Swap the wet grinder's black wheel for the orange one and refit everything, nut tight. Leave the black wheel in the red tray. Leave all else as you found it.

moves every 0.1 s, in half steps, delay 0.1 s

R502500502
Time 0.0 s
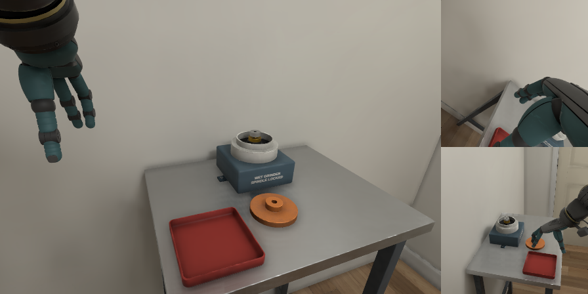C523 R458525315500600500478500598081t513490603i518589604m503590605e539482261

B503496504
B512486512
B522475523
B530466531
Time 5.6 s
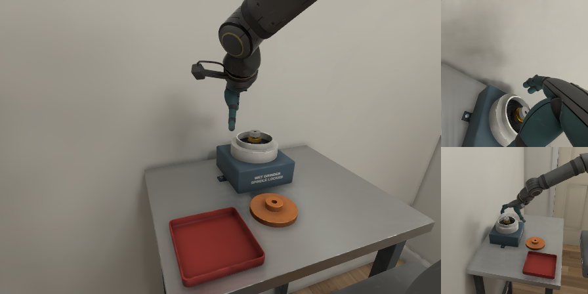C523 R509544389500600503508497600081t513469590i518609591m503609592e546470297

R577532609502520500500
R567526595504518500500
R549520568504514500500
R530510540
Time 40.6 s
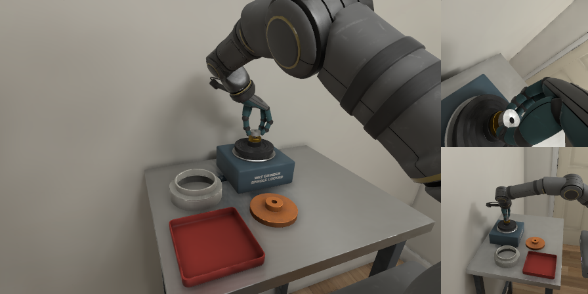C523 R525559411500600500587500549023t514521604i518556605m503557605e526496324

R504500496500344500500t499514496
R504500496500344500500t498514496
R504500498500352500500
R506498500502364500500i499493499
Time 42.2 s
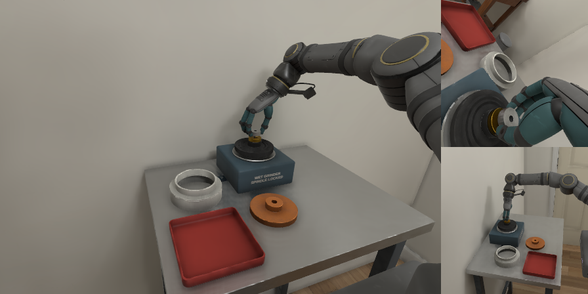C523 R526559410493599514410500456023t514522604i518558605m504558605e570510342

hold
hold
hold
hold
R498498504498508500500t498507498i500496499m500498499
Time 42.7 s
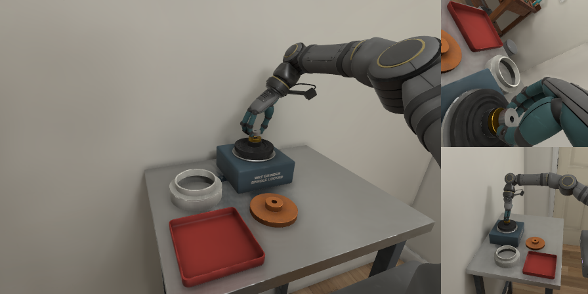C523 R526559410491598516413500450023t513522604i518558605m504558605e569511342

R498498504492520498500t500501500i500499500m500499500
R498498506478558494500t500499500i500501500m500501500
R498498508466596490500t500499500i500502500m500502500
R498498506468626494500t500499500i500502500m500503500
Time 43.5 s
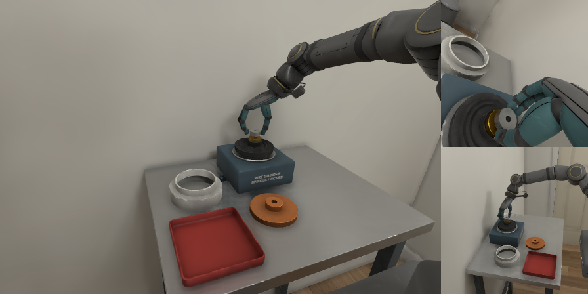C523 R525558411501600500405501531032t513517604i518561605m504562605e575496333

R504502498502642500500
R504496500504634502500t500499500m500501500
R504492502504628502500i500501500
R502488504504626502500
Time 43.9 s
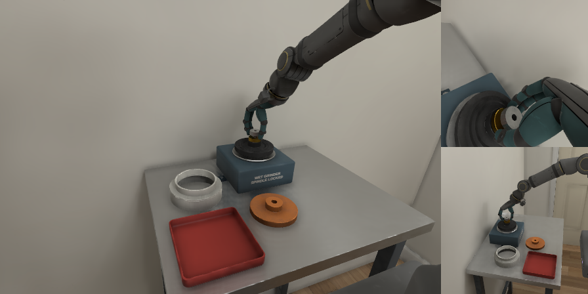C523 R526560410501600497456503590032t513517604i518561605m504562605e561480321

R500488504504632500500t500499500
R500488506504644498500
R500490504506652494500
R498490504504656494500
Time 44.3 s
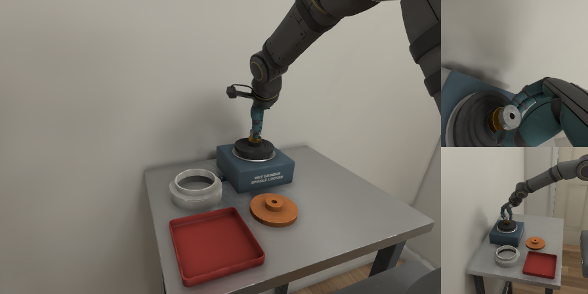C523 R526560410498600497527504596034t513516604i518562605m504563605e541480316

R496492502504652492500
R496496500502646494500
R494500496500614496500
R496504494498570498500
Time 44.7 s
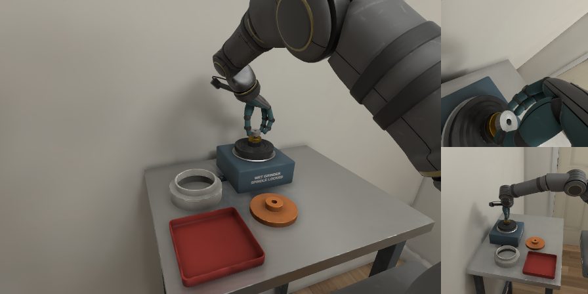C523 R526558411499600501590501544035t513515604i518562605m504563605e527495323

Ri500501500
hold
hold
hold
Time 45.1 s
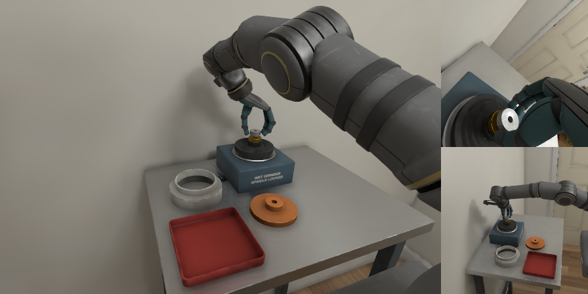C523 R526559410500600500599500514035t513515604i518563605m504563605e526504329

R500500500500498500500t500503500i500497500m500498500
R500498500500496500500t500509500i500492500m500492500
R500498500500490500500t500504500i500496500m500497500
R502498502500480500500t500505499i499498500
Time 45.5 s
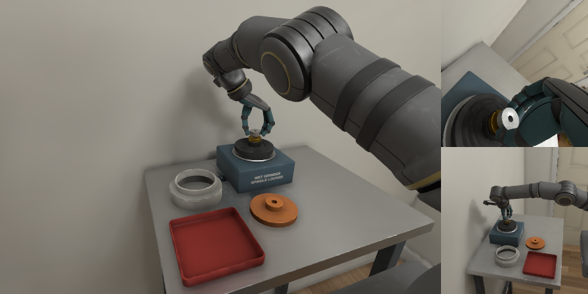C523 R526559410500600500599500515029t513518604i518560605m504560605e526504329

R502498502500442500500t501509498i499496499m500500499
R504498502500400500500t501515496i499492498m500497499
R504498500500368500500i500492498e545384424
R504500498500352500500t500515496i500492498m500495499
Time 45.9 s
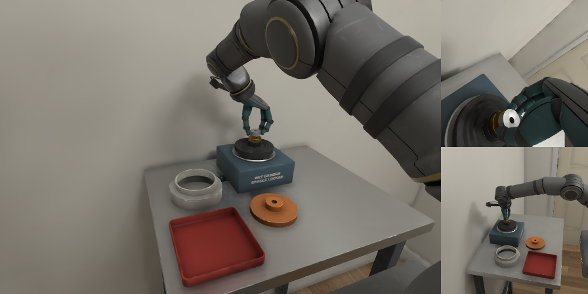C523 R525559411500600500588500548024t514521604i517557605m503558604e526496324

R504500496500346500500t499516496
R504500496500344500500t498516496
R504500498502352500500
R506500500502362500500
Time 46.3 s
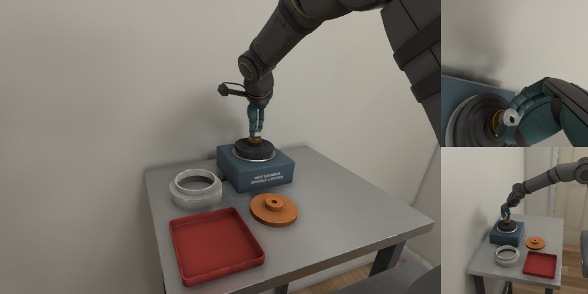C523 R525559410500600498523502597022t515522604i518557605m503557604e538481316

R506500502502368500500t497514496
R506500502502368502500
R506498504502362504500
R506494506502354506500
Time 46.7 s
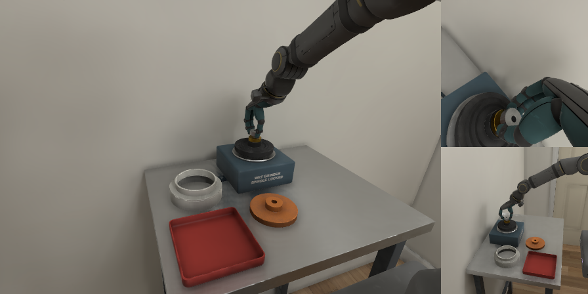C523 R525559409502600498459503591022t515523604i518557605m503558604e559480320

R506492508502350508500
R504492508500348508500t497513496
R504494508506350506500
R506496504522354506500
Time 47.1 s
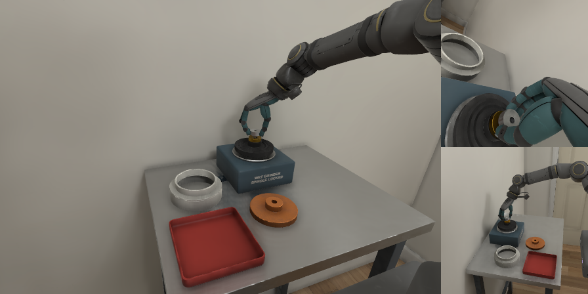C523 R525559410502600499403502523023t515521604i518556605m503557604e574494332

R506500500532370508500
R506500498528410508500t495516495
hold
hold
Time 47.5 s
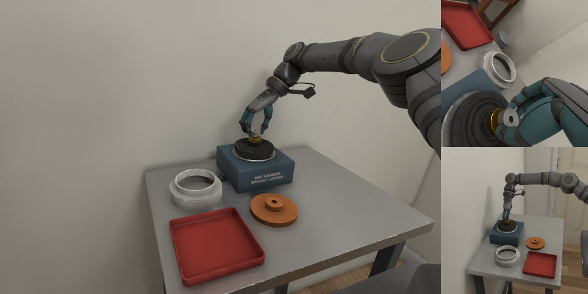C523 R526558410495599513409500459023t514522604i518557605m503557605e570509341

R500498504502494502500
hold
hold
R498500504496506500500t497513497
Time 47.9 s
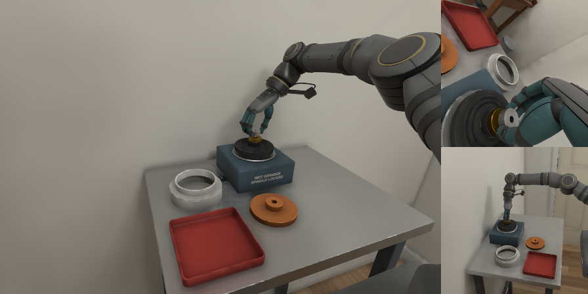C523 R526558410493599514411500455023t513522604i518557605m503558605e569510342

R498498504492520498500t499506499i500497500m500498500
R498498506480558494500t500499500i500501500m500501500
R498498508470596494500
R498498506474628498500t500499500i500502500m500502500
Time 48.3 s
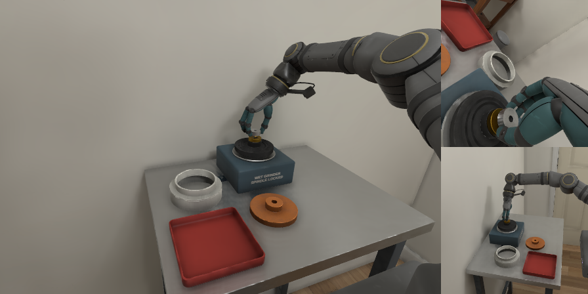C523 R526558410497600509405500470026t513520604i519559605m503558605e570509342

R500498502484644502500t500498500i500502500m500503500
R502500498494652502500t500498500i500503500m500504500
R504502496498654502500t501499499i500501500
R504504498500648500500m500501500
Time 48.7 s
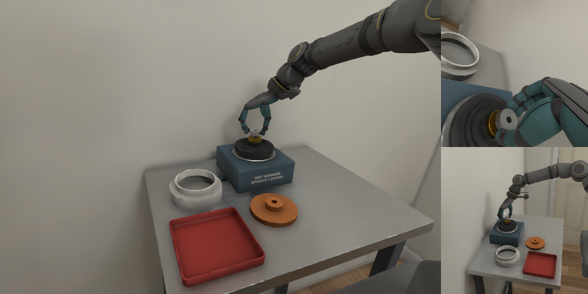C523 R525558410501600500407501536031t512517605i518561605m503561605e575493332

R506500500502640502500
R504496500504632502500t500499500i500501500m500501500
R502492502504628502500
R500488502504628500500i499502500
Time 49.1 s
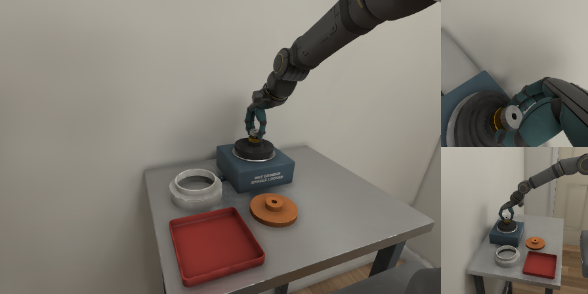C523 R526560410501600498461503592032t513517604i518561605m503562605e559480320

R500488504504636500500e372518473
R500486506504646496500
R502490506506652494500
R500490504504654494500t500499500
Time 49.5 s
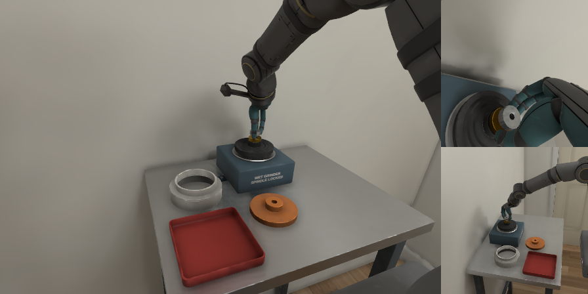C523 R526559410498600497542503591034t513517604i518563605m503563605e539481315

R498494500504648494500
R496496498502640496500
R496500496500604496500t500500501
hold
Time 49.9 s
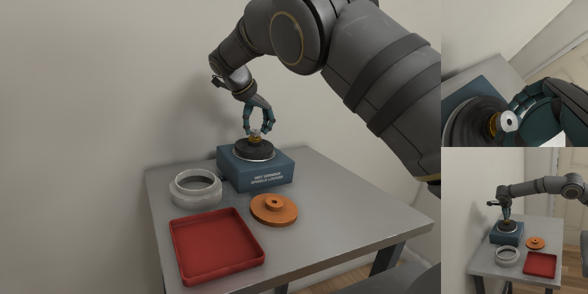C523 R526558411499600501595501531035t512515604i517563605m503563605e527496324

R498502496498526498500
hold
hold
hold
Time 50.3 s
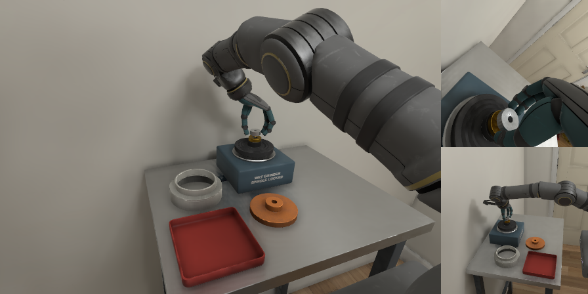C523 R526558410500600500599500514035t512515605i517563605m503563605e526505330

hold
R502500500500496500500t500505499i500496500m500496500
R502500500500494500500t500511499i500491500m500491500
R502498500500490500500t500503499i500499500m501500500
R502498500500480500500t501507499i500498500m501500500
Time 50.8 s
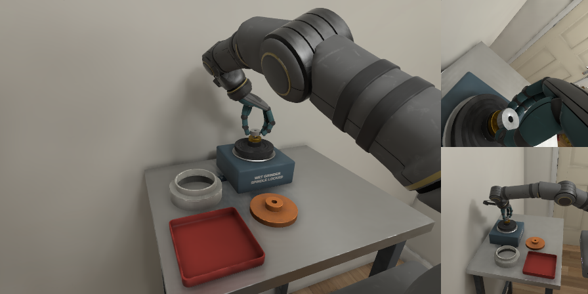C523 R526558410500600500599500515031t512517604i517561605m503561605e526504329

R502498502500442502500t501512497i500495498m500500499
R502498502500400502500t501516496i500492498m500496499
R504498500500368500500
R504498498500352500500t501516496i500493498m500496499
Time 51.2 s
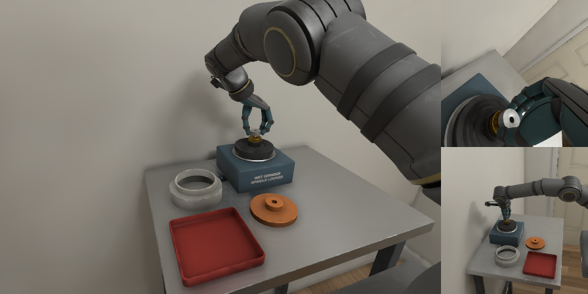C523 R525558411500600500592500540024t513521604i518557604m503559604e526496324

R504500496500344500500t499516496
R504500496500344500500
R506500498502352500500
R506500500502362500500
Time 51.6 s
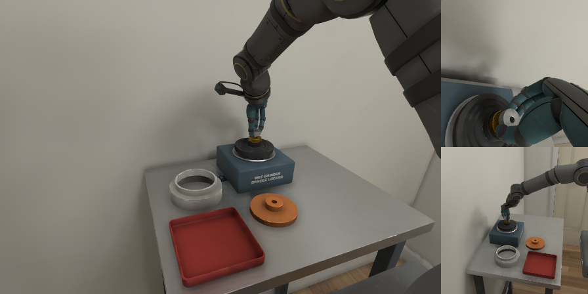C523 R525559410499600498533502594022t515522604i518557604m503558604e538481315

R506500502504368500500t497514496i499492498
R506498504502366502500
R506496506502362504500
R506494508502354506500
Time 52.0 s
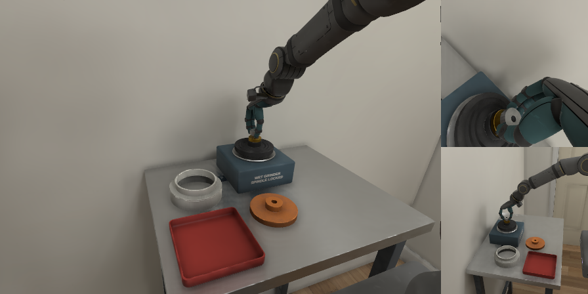C523 R525559409502600498459503591022t515523604i518558604m503559604e559479320

R504492508502350506500
R504492508502350506500
R504494508506354506500
R506496504520356506500t496515495i500493499
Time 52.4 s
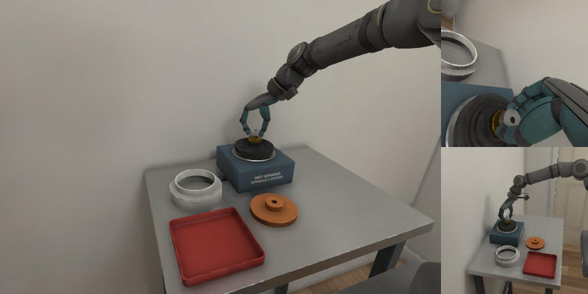C523 R525559409502600499406502533023t515522604i517557604m503557604e574494332

R506498500532368510500
R504500498528406510500
R502500500
Rt494514496i499491498
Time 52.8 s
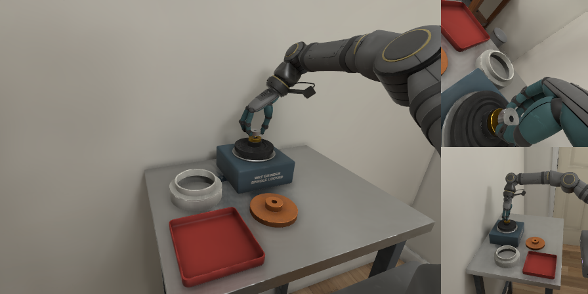C523 R526558410495599511407500463023t515523604i518558605m503558605e570509341

hold
R498498502502498500500
R498498504
Rt496514496i500492498m501496499
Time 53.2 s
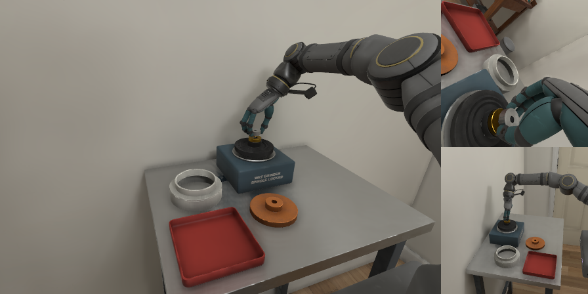C523 R526558410493599514411500454023t513522604i518558605m503558605e569510342

R498498504498504500500t498507498i500496499m500498499
R498498504496510498500t500499500i499500500m499500500
R498498506486540496500i499501500m500501500
R496498508474580494500t500499500i500502500m500502500
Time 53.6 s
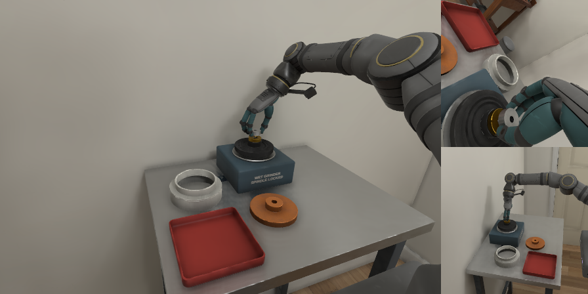C523 R526558410493599513410500456024t513522604i518558605m503559605e569510342

R498498506470618496500t500499500i500502500m500503500
R500500504478640500500t500497500i500503500m500504500e549398434
R502500500490650502500i500502500m500502500
R502502496496654502500t500498500
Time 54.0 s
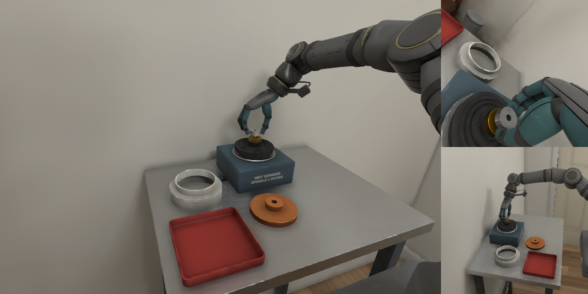C523 R525558411500600501400500508030t513518605i518561605m503562605e573501337

R504502496500650500500
R504502498502642500500
R504498500502636500500t500499500
R502492502504630502500i500501500
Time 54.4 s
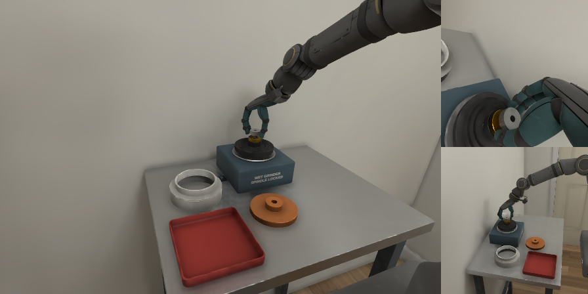C523 R526560410502600498438503579033t513517605i518562605m503563605e567483324

R500488502504626502500
R500488504506632500500m500501500
R500488504506642498500
R500488506506650496500
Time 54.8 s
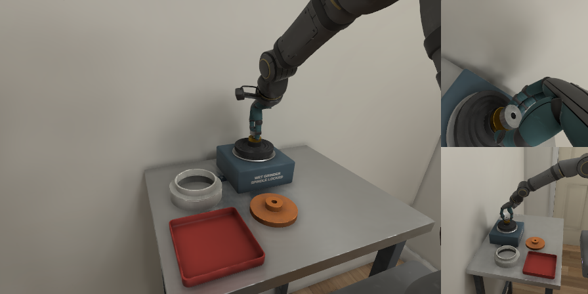C523 R526560409499600497505503600034t513516605i518563605m503563605e546479316

R498490504504654494500
R498492502504650494500
R496496500502644494500
R496500498500620496500
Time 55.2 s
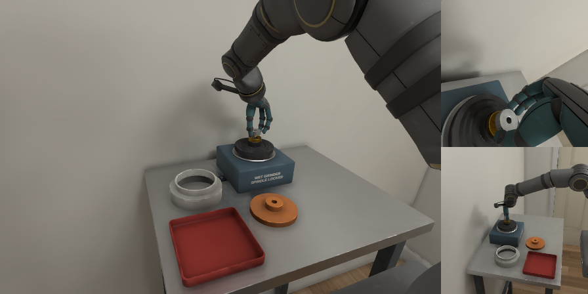C523 R526558410498600500577502563035t513515605i518563605m503563605e529489319

R496502496498578498500
hold
hold
R500500498500504500500
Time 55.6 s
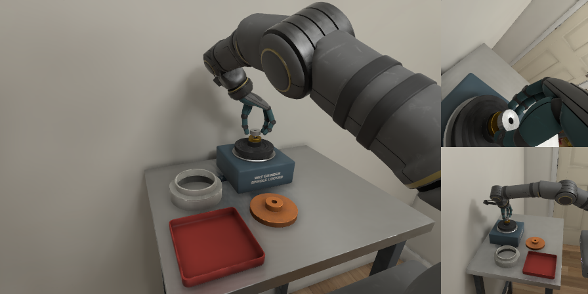C523 R526558410500600500599500516035t513515605i518563605m503563605e526504329

hold
hold
R502500500500498500500t500503500i500498500m500498500
R502500500500496500500t500508500i500492500m500493500
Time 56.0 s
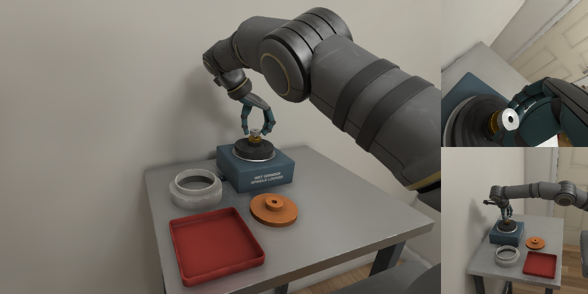C523 R526558410500600500599500514035t513515605i518563605m503563605e526505329

R502500500500490500500t500506500i500493500m500494501
R500498500500478500500t500505499i500497499m500499500
R502498500500442500500t500510497i499496498m500500499
R502498502500400500500t501516495i499492497m500498498
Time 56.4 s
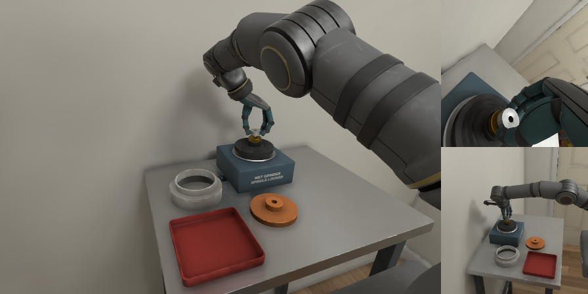C523 R526558410500600500598500522026t513520605i518558605m503559605e525503328

R504498500500370500500t501515496
R504498498500354500500t500515496i500492498m500496499
R506498496500348500500
R504500496500346500500t498515496i500493499
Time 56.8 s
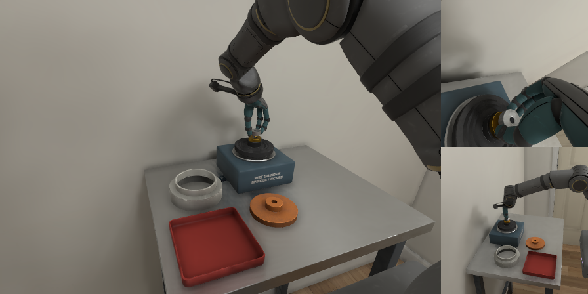C523 R525558410499600499562501579023t515522604i517556604m503557604e529487318

R504500498502354500500t497515496
R506498500502364500500t497514496i500492498
R506498502504372500500
R506498504504372500500
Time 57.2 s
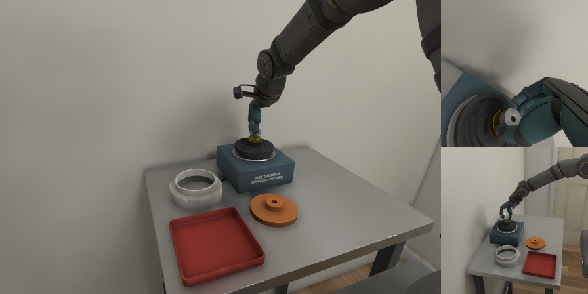C523 R525559410500600498487502599022t515523604i518557605m503558604e547478316

R506496504502368502500e646552561
R506494506502360504500
R506492508500352506500
R506492508500348508500
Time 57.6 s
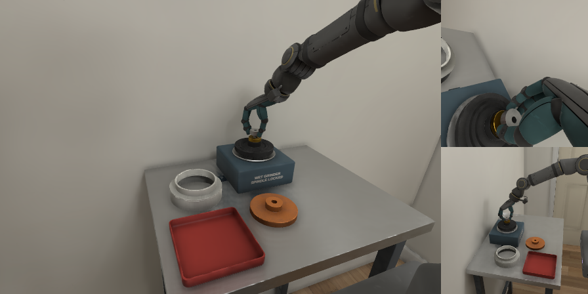C523 R525559409503600498424503565022t514523604i518557604m503558604e568484324

R506494508506348506500
R506496504520352506500t497515496
R506498502528368508500t495515496
R504498500524410508500
